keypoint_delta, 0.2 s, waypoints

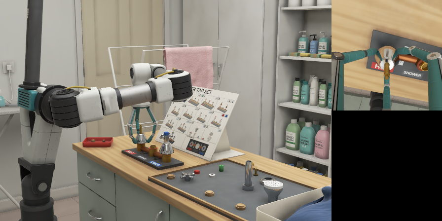R -111 489 1954, 0 100 0, 30 0 -95, 51, tips 0 -31 199, 28 16 200, -28 16 199. Base. Camera 1430, 0 18 98, 100 1 0

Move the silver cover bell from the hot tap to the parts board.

R500496500506500485496500515t500512497i486492496m513492496
